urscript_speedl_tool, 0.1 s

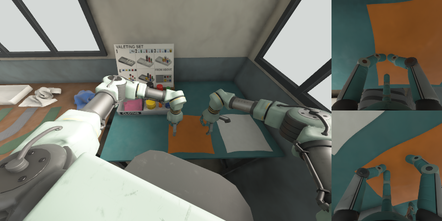R 259 612 385, 0 100 0, -87 0 -49, 35, tips 0 -10 147, 48 28 148, -9 5 147. L 52 612 383, 0 100 0, 88 0 48, 39, tips 0 10 146, 9 -5 147, -54 -31 147. Base. Head 22 50. Camera 652, 0 77 64, 100 0 0

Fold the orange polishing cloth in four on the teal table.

speedl(in_tool([0.000, 0.000, 0.000, 0.00, 0.00, 0.00]), a=5) # right
rq_move(184) # right
set_thumb([0.000, 0.000, 0.000]) # right
set_index([0.000, 0.000, 0.000]) # right
set_middle([0.000, 0.000, 0.000]) # right
speedl(in_tool([0.000, 0.000, 0.000, 0.00, 0.00, 0.00]), a=5) # left
rq_move(184) # left
set_thumb([0.000, 0.000, 0.000]) # left
set_index([0.000, 0.000, 0.000]) # left
set_middle([0.000, 0.000, 0.000]) # left
set_base([0.000, 0.000, 0.00])
set_head([0.00, 0.00])
